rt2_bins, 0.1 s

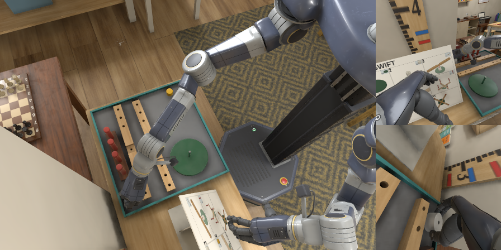R 734 1 39, 46 -19 -87, 39 92 0, 39, tips 15 19 124, 24 73 125, 6 72 125, -10 41 57, -22 41 52. L 419 222 209, 0 -47 -88, -100 0 0, 96, tips 15 12 123, 21 -106 124, 4 -106 125, -13 -107 122, -28 -104 102. Base. Camera 634 192 985, -19 -34 -92, -91 40 4

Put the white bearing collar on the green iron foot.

0 123 128 139 128 128 128 191 128 128 128 128 128 128 128 128 128 128 128 128 128 128 128 128 128 128 128 128 128 0 128 128 128 128 128 128 128 128 128 128 128 128 128 128 128 128 128 128
